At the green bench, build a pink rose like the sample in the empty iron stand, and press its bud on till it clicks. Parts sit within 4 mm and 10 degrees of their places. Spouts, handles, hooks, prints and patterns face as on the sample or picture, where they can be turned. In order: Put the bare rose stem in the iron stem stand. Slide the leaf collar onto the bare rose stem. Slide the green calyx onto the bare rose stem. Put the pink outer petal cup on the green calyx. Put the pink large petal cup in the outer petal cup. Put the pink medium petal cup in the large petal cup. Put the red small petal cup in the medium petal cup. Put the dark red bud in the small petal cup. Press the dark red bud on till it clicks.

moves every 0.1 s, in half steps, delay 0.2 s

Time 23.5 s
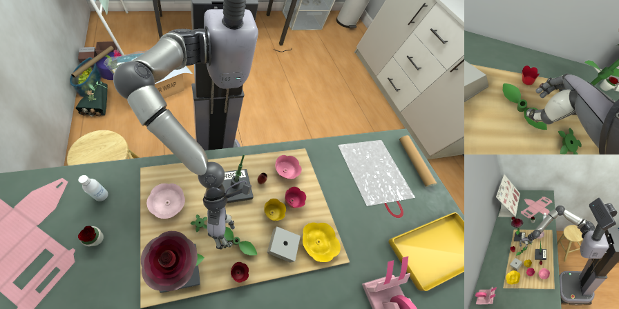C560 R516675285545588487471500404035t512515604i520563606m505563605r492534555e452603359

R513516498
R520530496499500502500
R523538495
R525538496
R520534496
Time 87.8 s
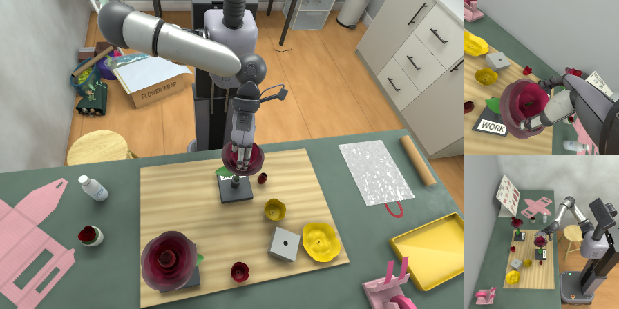C560 R521628329506600498486498401077t512494604i520584605m505584605r492534554e448579375

R499484502m500504500
R499470502t500498500i500501500
R498460499
R498452482499502497500
R498452457499502496500
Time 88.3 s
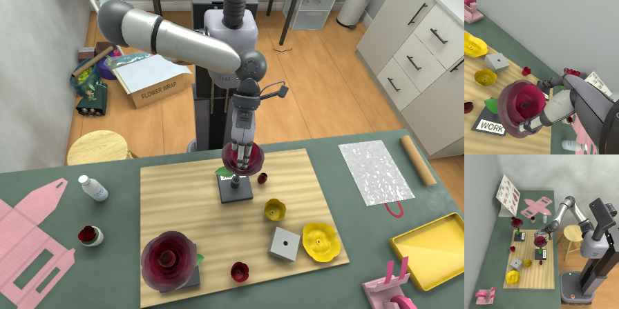C560 R520624329506600498486498401081t512490603i520588605m505588605r492534555e448578376

R498470421499504491500
R497494393498504489500t500508501i500494501m500496500
R495514373498506487500t500509501m500490500
R495524369496506486500t500508501i500494500m500495500
R494538371496508486500t500504500i500496500m500495500
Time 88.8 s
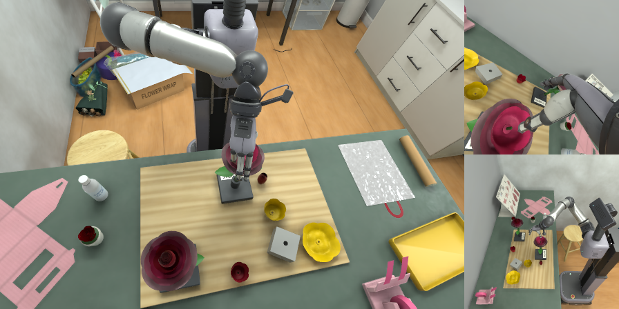C560 R520619312512599497483499401075t512496604i520583606m505584605r492534555e451581372

R495552380494508485500t500501500i501500500m500499500
R496570389495508483500t500506501i500499501m500497500r500500499
R495586399495506483500t500501500i500498500r500500501
R495600409496506486500t500504500i500498500r500500499
R496608420496506486500t500504500i500498500m500498500r500500498
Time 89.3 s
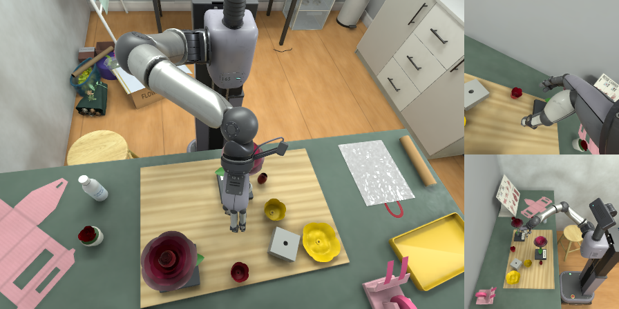C560 R519631285523597494478499402064t512502605i520580606m505579605r492534555e457591363

R500612428496506486500t500498500m500499500r500500501
R498614432494508485500r500500501
R498610438496506486500
R498600444496506488500
R498576457497504490500
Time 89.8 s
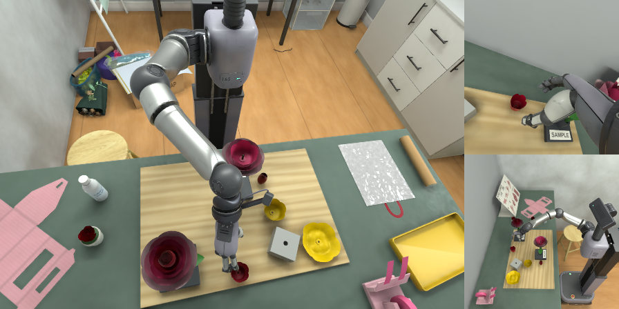C560 R518655269533594491473500404064t512501605i520578606m505578605r492534555e463606355

R499552472
R501526485499502497500
hold
hold
hold
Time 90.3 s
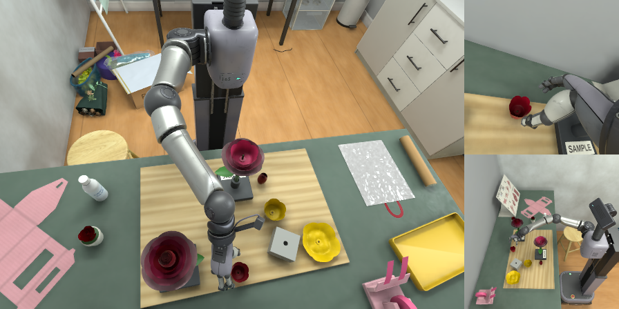C560 R517666262537592489471500404064t512501605i520578606m505578605r492534555e468615353

hold
R506510502498500499500
R513522500
R519534500
R522540497
R520542496
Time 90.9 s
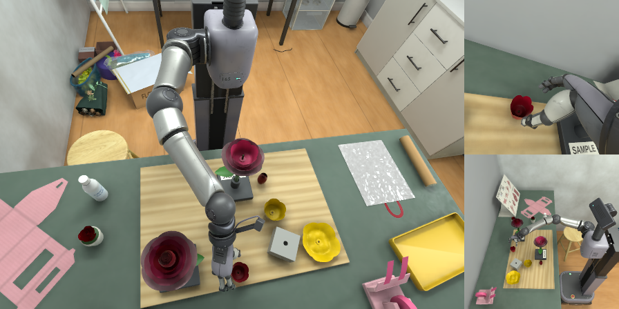C560 R519670261537592489471500404064t512501605i520578606m505578605r492534555e470617353

R518538498
R515532499
R513526500
hold
R506506502
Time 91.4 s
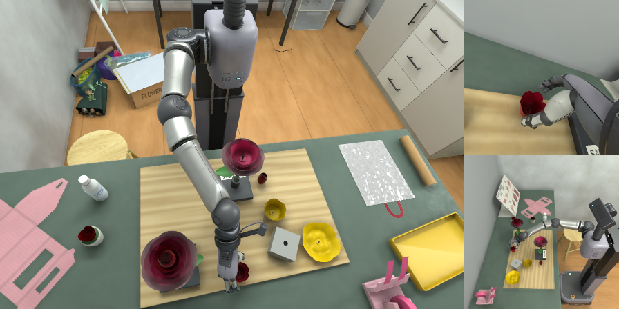C560 R522678260537592489471500404064t512501605i520578606m505578605r492534555e475623352

hold
Rt500503500i500499500m500496500
Ri500498500m500495500
Rt500503500m500495500
Rt500503500i500498500m500495500
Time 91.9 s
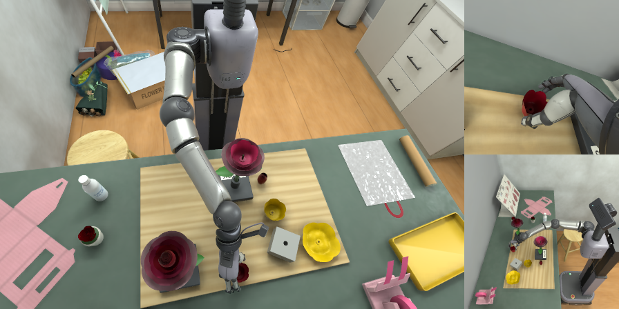C560 R523679260537592488471500404061t512503605i520577606m505575605r492534555e476623352

Rt500503500i500498500m500495500
Rt500503500m500495500
Rt500503500i500498500m500495500
Rt500503500m500495500
Rt500503500i500498500m500495500
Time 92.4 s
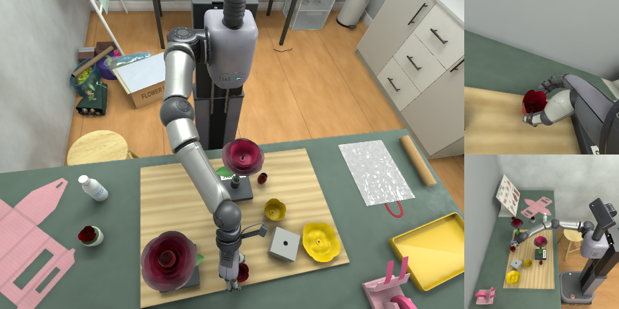C560 R523679260537592489471500404052t512506605i520574606m505567605r492534555e476623352

Rt500498500m500500499
Ri500498500m500501500
Ri500498500
Ri500498499
Rt500499500i500498500
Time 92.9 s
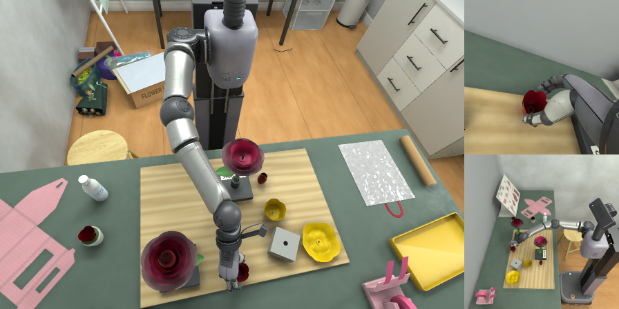C560 R523679260537592488471500404051t512505605i520572606m505567605r492534555e476623352

Ri500496500
Ri500495500
hold
Rt500499500i500495500
Ri500495500
Ri500495500
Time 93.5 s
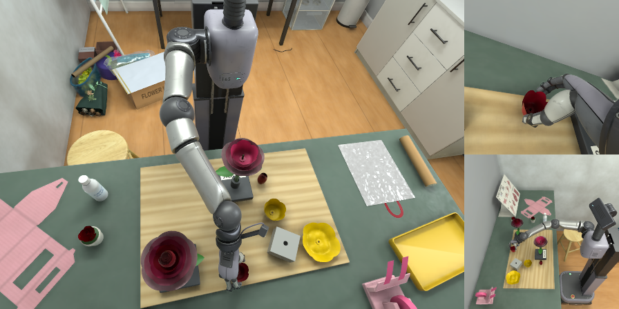C560 R523679260537592488471500404049t512504605i520566605m505567606r492534555e476623352

Ri500499500m500499500
Rt501506500i500498499m500497499r500500499
Rt501507500r500500497
Rm500497499
Rt500505500i500496500m500497500
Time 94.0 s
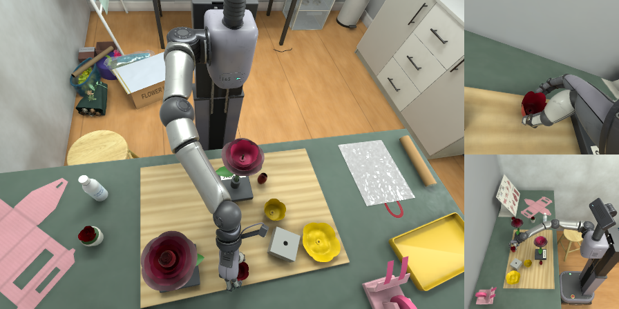C560 R523679260537592489471500404047t512504605i520563605m505565605r492534555e476623352

Ri500495500r500500498
Rt500505500r500500498
hold
hold
R501486503r500501499
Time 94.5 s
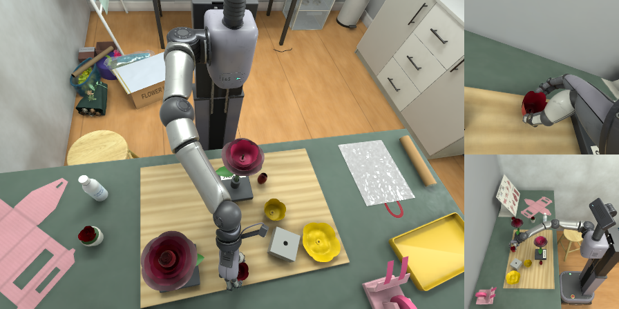C560 R523679260537592489471500404045t512505605i520562606m505564605r492534551e476623352

R501470504
R502444513499498497500
R500424523499494497500
R499404540500488500500
R498392554500484500500
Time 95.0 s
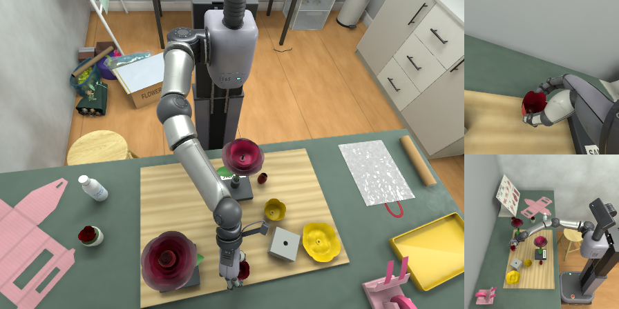C560 R523673261538592488472500404045t512505605i520562606m505564605r492535550e474621352

R499386563500482500500
R500384568500482500500
R498384567502482501500
R500384568502480501500
R499384570500480500500
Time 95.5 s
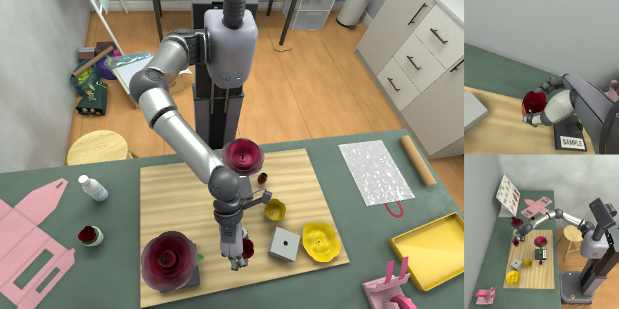C560 R523650273539592492483499401045t512505605i520562606m505564605r492535550e461606356

R500386574500480500500
R499394582500480500500
R499404593500480500500
R497422605502480501500
R498436616502478501500
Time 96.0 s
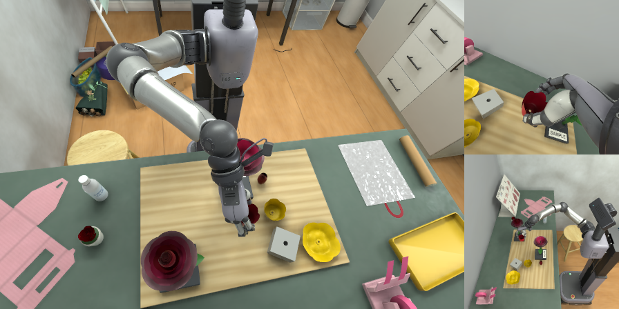C560 R522625291540592499499499400045t512505605i520562606m505564605r492535550e448593365

R498454622502478501500
R498466626500480500500
R499478620499482502500
R501486608500484500500
R501496583
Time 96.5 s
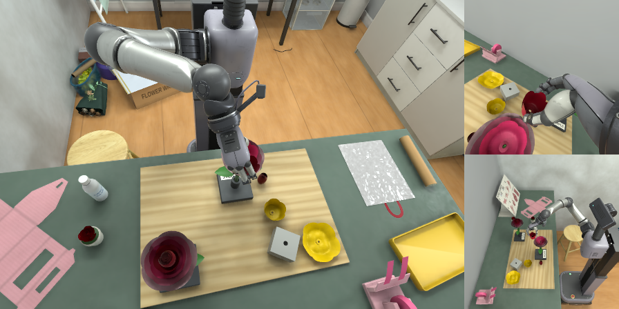C560 R521615314539592504513499401045t512505605i520562606m505564605r492535550e438590372

R502504556
R502506530t502506500i499495499
hold
hold
hold
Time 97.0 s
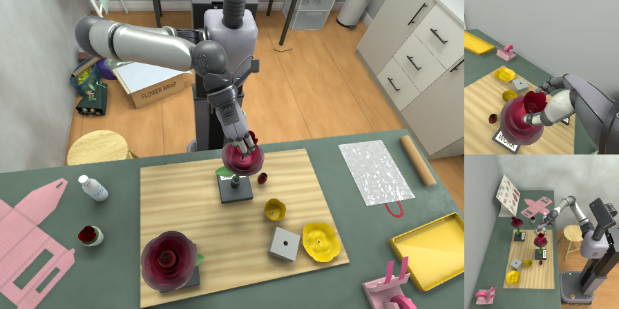C560 R521615328539592506518499402045t513505605i520562605m505563605r492535550e431590378

hold
hold
Rt499506500i499496499m500498499
hold
hold
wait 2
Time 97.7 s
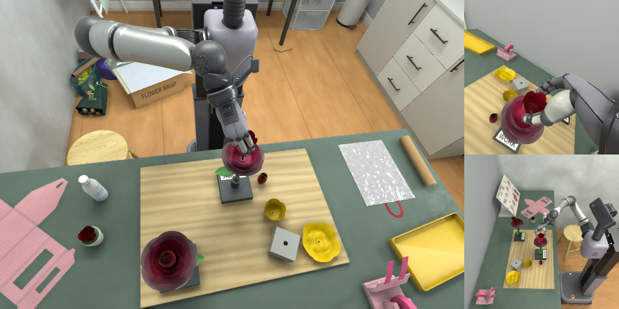C560 R521615328539592507518499402045t513505604i520562605m505563605r492535550e431590378

R504500501
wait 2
R506504500499504504500
R507508498498510506500
R507516498500510506500
R504522499
R504528501
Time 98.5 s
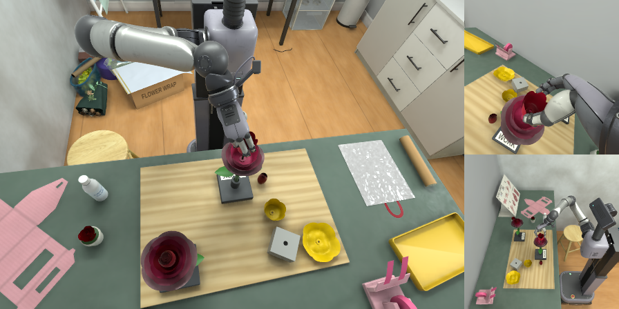C560 R521616328538593505515499401045t512506604i520562605m505563605r492535550e432589378

R502530501499502502500
R502528501
R504524501
R504514501
hold
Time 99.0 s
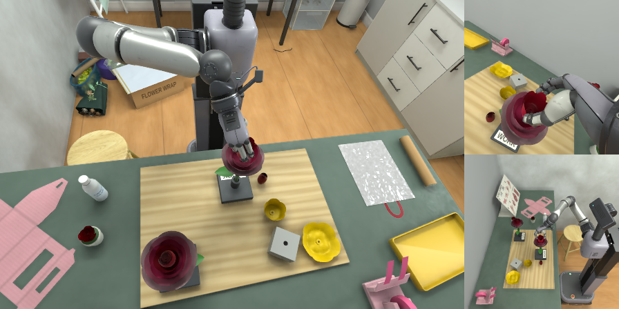C560 R521622327536593504513500401045t512506604i520562605m505563605r492535550e432590377

R502502501
hold
hold
hold
R501502503
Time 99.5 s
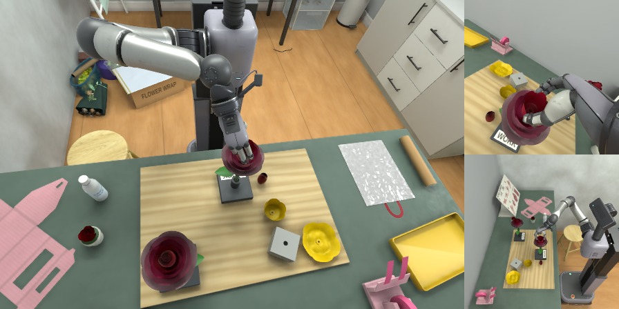C560 R521623327536593504513500401045t512506604i520562605m505563605r492535550e432590377

R501506503
R501510503
R501510503501498498500
hold
hold
R504500501
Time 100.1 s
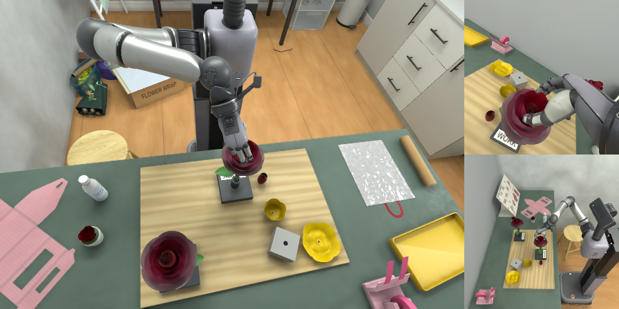C560 R521625327537593504513500401045t512506604i520562605m505563605r492535550e431591377

hold
R504500501
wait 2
Rt500503500i500498500m500499500
Rt501500500i500499500m500499500
Rt500499500i500502500m500502500
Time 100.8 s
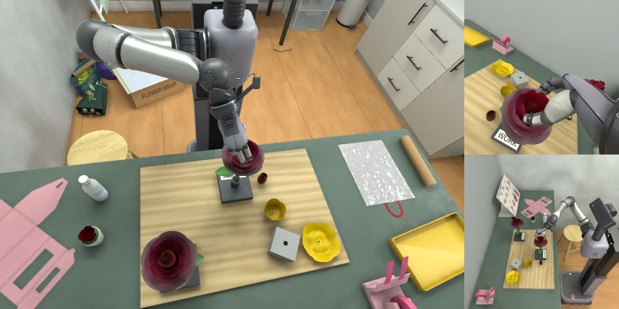C560 R521626327537593505514500401045t512505604i520562605m505563605r492535550e431591377

Rt500497500i500503500m500503500
Rt500496500i500504500m500504500
Rt500496500i500509500m500509500r500500501
Rt500499500i500509500r500499503
Rt500503500r500499504
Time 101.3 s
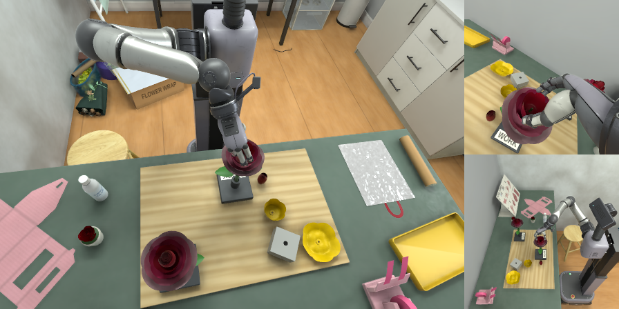C560 R521625327537593505514500401052t513502604i520566605m505567605r492535550e431591377

R501496503t500499500i500507500m500506500r500499504
R499490502t500499500
R496478501
R489466500r500500501
R497454503497498503500
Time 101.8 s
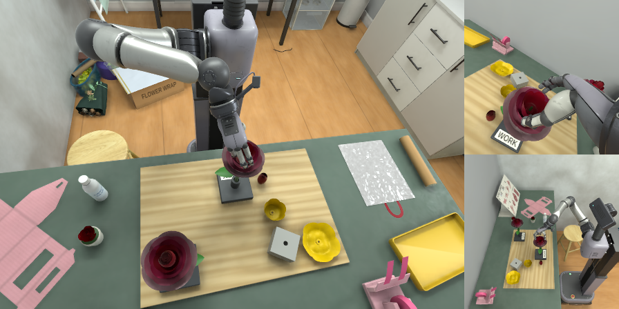C560 R521624328537593505514500401065t513500604i520578606m505578605r492533555e431591377

R513444511495494509500
R544448520490486516500
R578460531488478523500
R599480537484474526500
R601496537483472530500e591460476
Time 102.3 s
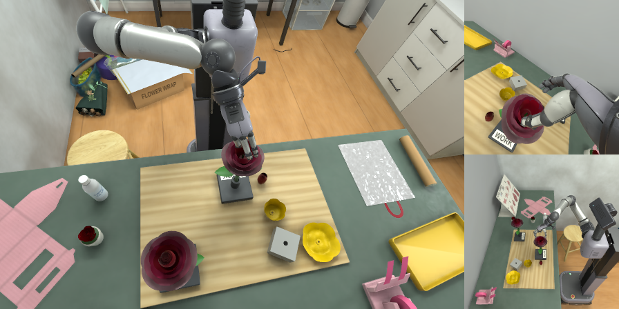C560 R525614330529596503521496402065t513500604i520578606m505578605r492534555e437585377

R590516533483470532500t500505500i500492500m500495500
R577536529483468532500i500490500
R564560524483468532500t500505500i500496500m500495500
R550582520483470530500t500505500i500496500m500495500
R536602517483470530500t500505500m500495500
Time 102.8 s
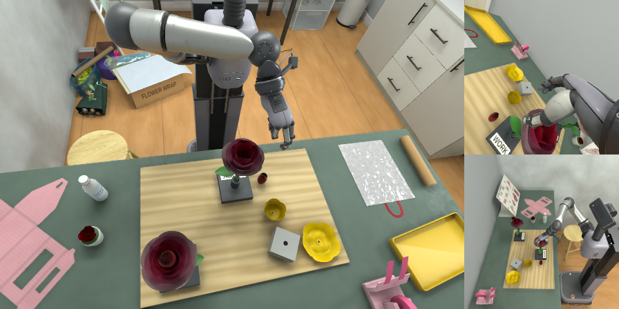C560 R543619336506600494543492410054t513505604i520570606m505573605r492534555e455579373

R525616513483470530500t500505500
R518626510483470532500t500504500i500498500r500500499
R514628507483470532500t500502500i500499500r500501500
R513626506483470530500t500504500i500498500m500498500
R512620508484470528500t500499500i500501500m500499500r500500501
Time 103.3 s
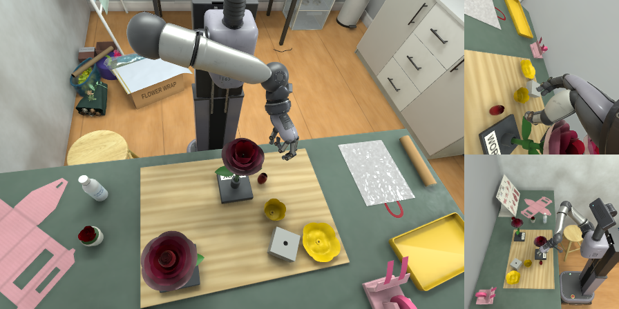C560 R548643338486597480564494423044t513511604i520567606m505568605r492534555e466581368

R510602508487474525500t500499500i500501500
R506576506489482519500m500501500
R503546503494490513500e525520488
R501522503
R501508503499498502500
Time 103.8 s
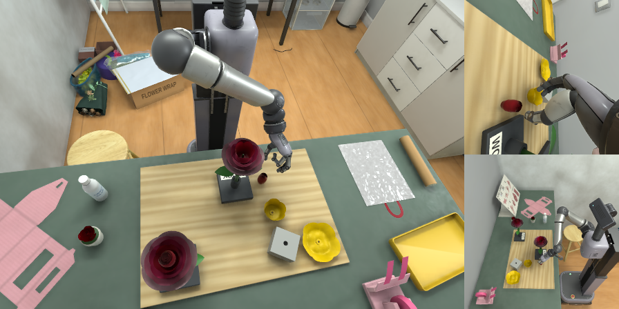C560 R549664339473591468576500435045t513511604i520568606m505568605r492534556e477586364

hold
hold
R499508497
R494520494
R489534488
R486544485
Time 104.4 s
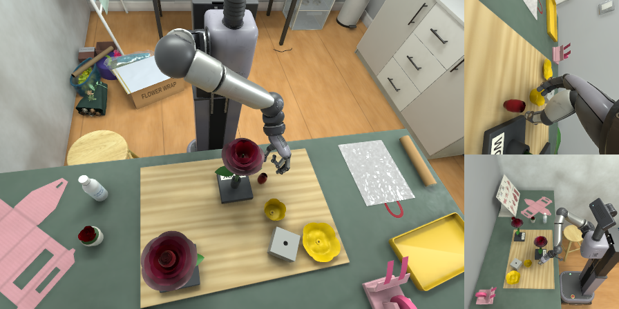C560 R549666339473591468577500436045t513511604i520568606m505568605r492534556e477588363

R486544485500498500500
R490538486
R491532489
R493526491
R495516496
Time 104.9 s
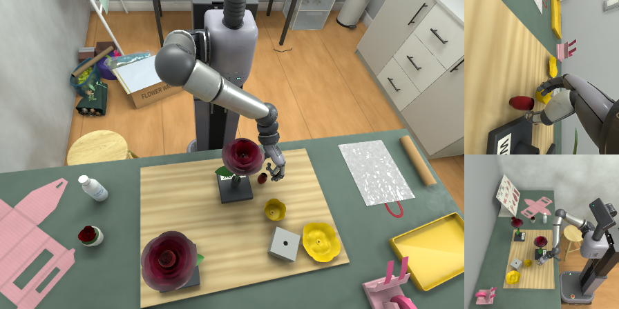C560 R547674335473591468577500437045t513511604i520568606m505568605r492534556e477592360

hold
hold
Rt500504500i500496500m500496500
Rt500505500i500495500m500495500
Rt500505500i500495500m500495500
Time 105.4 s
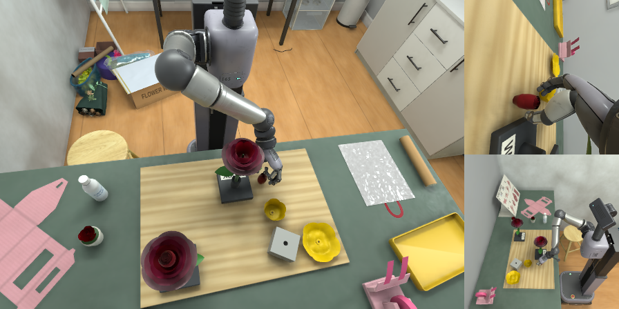C560 R546677334473591468578500437044t513511604i520567606m505567605r492534556e477593359

Rt500504500i500494500m500495500
Rt500504500i500494500m500495500
Rt500504500i500494500m500495500
Rt500504500i500494500m500495500
Rt500504500i500494500m500495500
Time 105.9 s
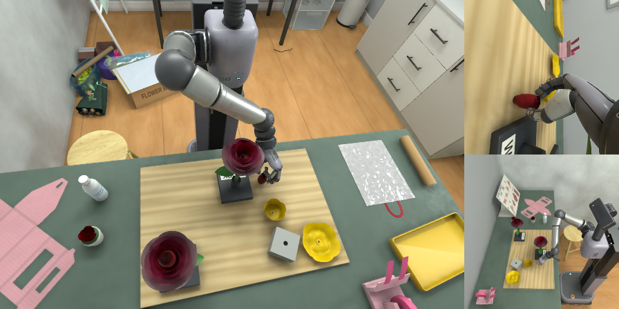C560 R546677334473591468578500437028t513518605i520558606m505559605r492534556e477593359

Rt500499500i500499500m500495500
Rm500495500
Rt500505499i500496499m500500499r500500499
Rt501511498i499493498m500499499r500500498
Rt500509499i500495499m500500499r500500497
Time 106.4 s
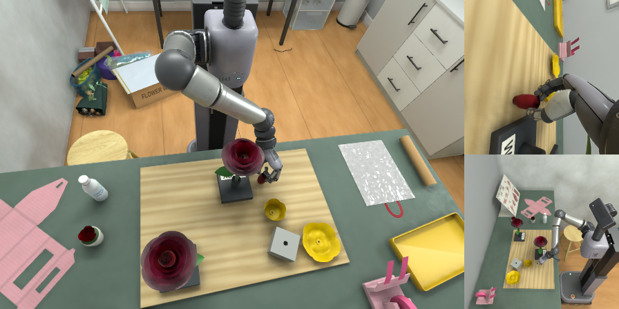C560 R546677334473591467578500437025t513517605i520555606m505554605r492534556e477593359

Rt501507499
Rr500500498
Rr500500498
Rm500498500r500500498
Ri499495499
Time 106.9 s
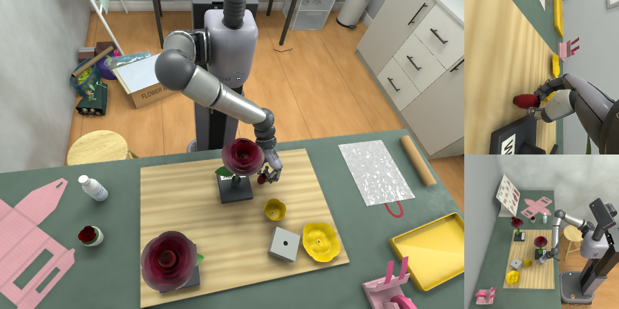C560 R546677334473591467578500437023t512519605i521554606m505555605r492534551e477593359

Rm500498499r500501498
Rt502507499
Rm500498499
R500500500
hold
Rt501508498
